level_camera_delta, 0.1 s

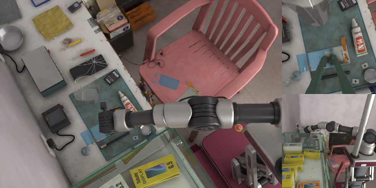R -168 1506 410, -10 97 20, 88 -1 48, 15. Camera 2442, -2 94 35, 100 2 0

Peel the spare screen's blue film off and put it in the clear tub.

R498514496500500500501
